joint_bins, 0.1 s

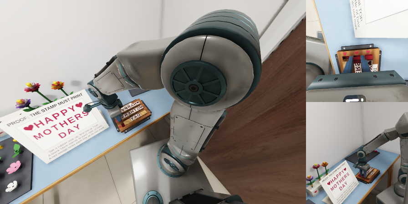R joints -35 1 7 127 0 52 -65, 312 232 49, 0 0 -100, 95 30 0, 23. Torso joints 327. Camera -4 129 531, 59 -18 -79, -28 -96 0

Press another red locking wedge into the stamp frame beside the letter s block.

128 129 128 129 128 126 128 0 128
